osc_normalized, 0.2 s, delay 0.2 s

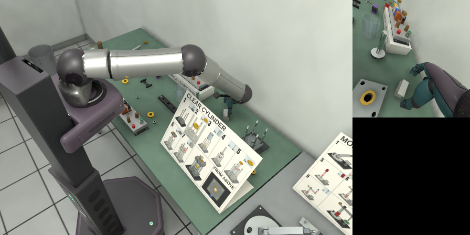R 607 -293 71, 1 2 -100, 80 60 2, 78, tips 15 0 125, 24 93 126, 7 94 126, -10 41 66, -21 39 60. Base. Camera -258 -631 1009, 52 40 -75, 61 -79 0

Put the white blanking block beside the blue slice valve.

[0.000, 0.000, -0.004, 0.000, 0.000, 0.000, -0.63, 0.000, 0.000, 0.000, 0.000, 0.000, 0.000, 0.000, 0.000, 0.000, 0.000, 0.000, 0.000, 0.000, 0.000, 0.000, 0.000, 0.000, 0.000]
